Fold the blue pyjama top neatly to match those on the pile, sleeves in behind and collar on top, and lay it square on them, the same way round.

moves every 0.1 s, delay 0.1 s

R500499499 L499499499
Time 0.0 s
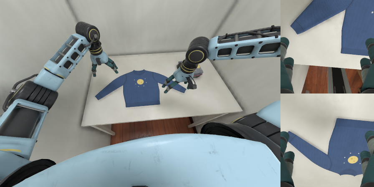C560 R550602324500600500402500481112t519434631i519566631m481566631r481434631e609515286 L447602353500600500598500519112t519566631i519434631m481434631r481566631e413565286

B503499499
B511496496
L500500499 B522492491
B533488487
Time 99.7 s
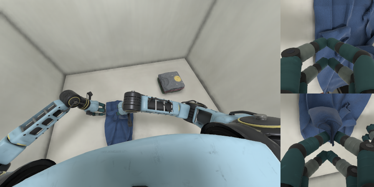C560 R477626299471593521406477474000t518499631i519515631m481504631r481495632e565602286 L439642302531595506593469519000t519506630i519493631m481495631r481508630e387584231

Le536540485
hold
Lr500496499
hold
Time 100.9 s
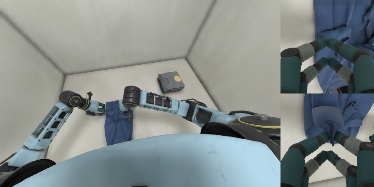C560 R479628305477596514405480477000t518499631i519515631m481504631r481495632e564601288 L439642302530595506593469519000t519506630i519492630m481495631r481508631e396594227

R508512519491501493500 Lm500503498
R507512518492501494500
R507513517492501494500
R506514516493500494500
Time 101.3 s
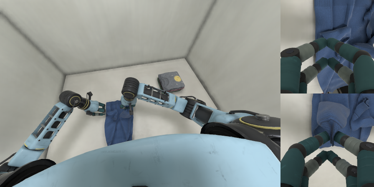C560 R481632310484599505403485479000t518499631i519515631m481504631r481495632e562600290 L439642302530595506593469519000t519506630i519492630m481495630r481508631e396594227

R505515515493500495500
R505516514493500495500
R505517513493500495500
R505518513493500495500
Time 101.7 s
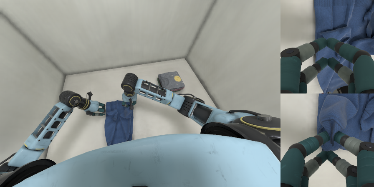C560 R483638315490599496402490481000t518499631i519515631m481504631r481495632e560598292 L439642302530595506593469519000t519506630i519492630m481494630r481508630e396594227

R504520512493500495500
R504521511494500496500
R504521511494500496500 Lt500498499
R503519509495500497500
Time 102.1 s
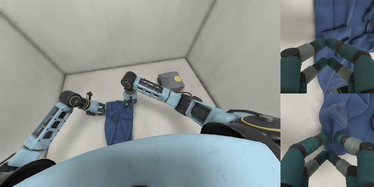C560 R484645319496599488402494481000t518498631i519515631m481504631r481495632e556597294 L439642302530595506593469519000t519506630i519492630m481494630r481508630e396594227

R503517507496500497500
R502513504497500498500 Li500504499
R501509503
hold
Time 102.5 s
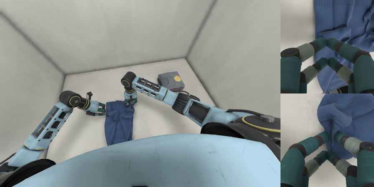C560 R485650322499598483402496481000t518498631i519515631m481504631r481495632e553596294 L439642302530595506593469519000t519505630i519492631m481494630r481508630e396594227

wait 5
R502500499
hold
hold
hold
Rt500530478m500470477r500530477
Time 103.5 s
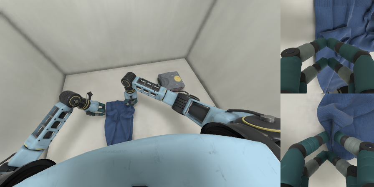C560 R485651322500598483402496481000t518498631i519515631m481504631r481495632e552596294 L439642302530595506593469519000t519506630i519493631m481494630r481508630e396594227

Rm500506499r500494499
Rm500508499r500492499
Rm500508499r500492499
Rm500510500r500490500
Rm500511501r500489501
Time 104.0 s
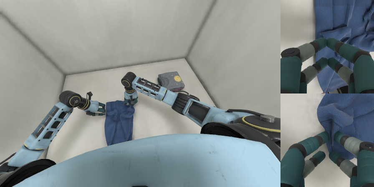C560 R485651322500598483402496481000t518498631i519515631m481511630r481488630e552596294 L439642302530595506593469519000t519506630i519493631m481494630r481508630e396594227

Rm500512501r500488501
Rm500511500r500490500
Rm500507500
hold
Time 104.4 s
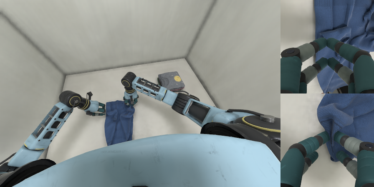C560 R485651322500598483402496481000t518498631i519515631m481524631r481475631e552596294 L439642302530595506593469519000t519506630i519493631m481494630r481508630e396594227

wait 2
R501501500
R501503500499500500500
R500506500
R500509500
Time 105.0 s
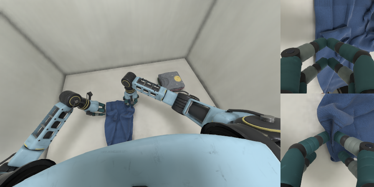C560 R485652322500598482402496481000t518498631i519515631m481526631r481473631e552596295 L439642302530595506593469519000t519506630i519493631m481494630r481508630e396594227

R499511500499500501500
R500513501498500501500
R500513501
R500512501
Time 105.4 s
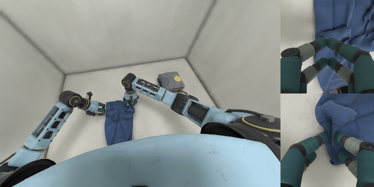C560 R485656323499598480402495481000t518498631i519515631m481526631r481473631e550596294 L439642302530595506593469519000t519506630i519493631m481494630r481508630e396594227

R500509500499500500500
R500506500
R500503500
hold
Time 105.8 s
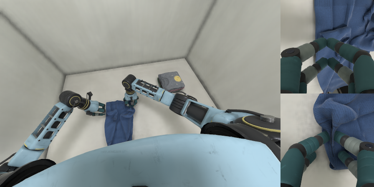C560 R484659323499598479402495481000t518498631i519515631m481526631r481473631e549596294 L439642302530595506593469519000t519506630i519493631m481494630r481508630e396594227

Li500503498
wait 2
Rm500491502r500509502
Rm500482495r500518495
Rm500482495r500518495
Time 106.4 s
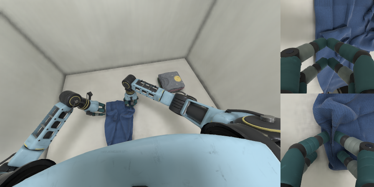C560 R484659323499598479402495481000t518498631i519515631m481522632r481477632e549596294 L439642302530595506593469519000t519505630i519492630m481494630r481508630e396594227

Rm500482493r500518493
Rm500483492r500517492
Rm500485491r500515492
Rr500514493
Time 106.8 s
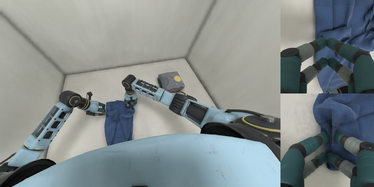C560 R484659323499598479402495481000t518498631i519515631m481505626r481494626e549596294 L439642302530595506593469519000t519505630i519492630m481494630r481508630e396594227

Rm500487493r500513493
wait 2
R500498499500500499500
R499496499499500498500
R497494499499499497500
R497494499
R498495498
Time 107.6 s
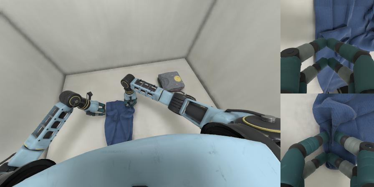C560 R483658323501598478402497481000t518498631i519515631m481505626r481494626e548595294 L439642302530595506593469519000t519505630i519492630m481494630r481508630e396594227

R500497498500500499500
hold
Li500504499
hold
hold
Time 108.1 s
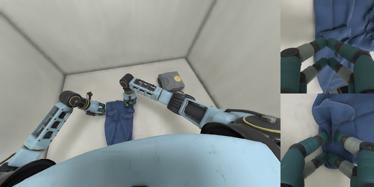C560 R483657323503597478402498481000t518498631i519515631m481505626r481494626e546595295 L439642302530595506593469519000t519505630i519492631m481494630r481508630e396594227

Rm500517505r500483505
hold
Rm500516504r500483504
Rm500514502r500486502
hold
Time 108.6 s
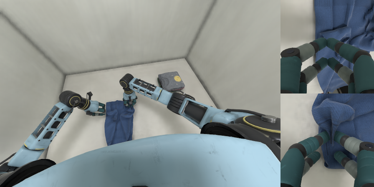C560 R483657323503597478402498481000t518498631i519515631m481521630r481479630e546595295 L439642302530595506593469519000t519505630i519492631m481494630r481508630e396594227

hold
hold
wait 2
R500501500
R500503500499500500500
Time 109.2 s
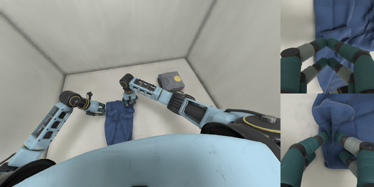C560 R483657323503597478402498481000t518498631i519515631m481528631r481472631e546595295 L439642302530595506593469519000t519505630i519492631m481494630r481508630e396594227

R500504500499500499500
R500505499
R500505499499499499500
R500504499
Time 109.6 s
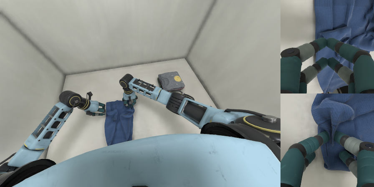C560 R483659323503597477402499481000t518498631i519515631m481528631r481472631e545594295 L439642302530595506593469519000t519505630i519492631m481494630r481508630e396594227

R500503499500500499500
hold
hold
hold
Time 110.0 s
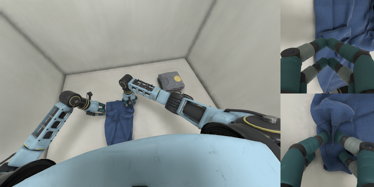C560 R482660323504597477402500480000t518498631i519515631m481527631r481471631e544594295 L439642302530595506593469519000t519505630i519492631m481494630r481508630e396594227

Rm500491502r500510501 Lt500499499
Rm500487499r500514498
Rm500486498r500515497
Rm500485497r500515497
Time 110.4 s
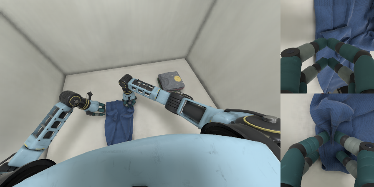C560 R482660323504597477402499480000t518498631i519515631m481520631r481481631e544594295 L439642302530595506593469519000t519506630i519493631m481494630r481508630e396594227

Rm500487497r500513497
Rm500487497r500512497
hold
Rr500507498
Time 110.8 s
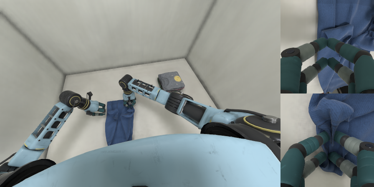C560 R482660323504597477402500480000t518498631i519515631m481509630r481492629e544594295 L439642302530595506593469519000t519506630i519493631m481494630r481508630e396594227

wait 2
Lt500498500
Re501494506
Re504489512
Re505485517
R502500499e505486516 Lt500498499
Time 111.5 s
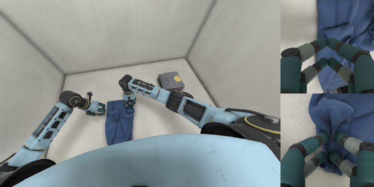C560 R482660323505597477402500480000t518498631i519515631m481509630r481492629e544593296 L439642302530595506593469519000t519506630i519493631m481494630r481508630e396594227

R503499500
R504496500
R505493500500500500500
R506489500501500501500
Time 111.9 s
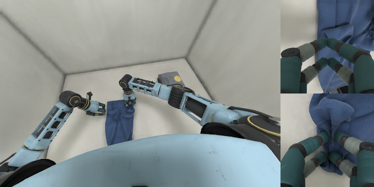C560 R483659323505597477402500481000t518498631i519515631m481509630r481492629e546589300 L439642302530595506593469519000t519506630i519493631m481494630r481508630e396594227

R506485500502500501500
R505483500502500501500
R505483500503500500500
R504485499503500500500
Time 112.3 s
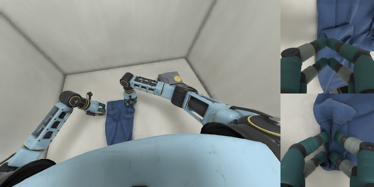C560 R484655323504598479402499481000t518498631i519515631m481509630r481492629e550589301 L439642302530595506593469519000t519506630i519493631m481494630r481508630e396594227

R503488499503500500500
R500491499503500500500
R497493499504499499500
R493495498505499498500
